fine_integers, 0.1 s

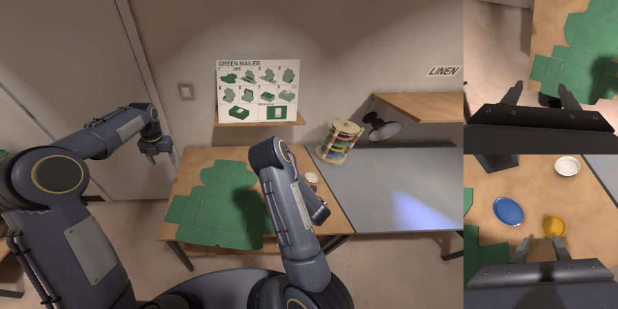R 397 -393 62, 54 -22 -81, -37 -93 1, 48. L 548 213 302, -1 0 -100, -5 -100 0, 73. Base. Camera 56 -11 767, 73 -10 -68, -13 -99 0
39728,-39307,6246,28324,-5399,9049,4767,54815,21345,30226,-31393,852,105,7291,0,0,0

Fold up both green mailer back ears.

42114,-36110,6084,29226,-5127,6929,3567,56089,20304,24641,-31378,1537,-14,4891,4,-2,0
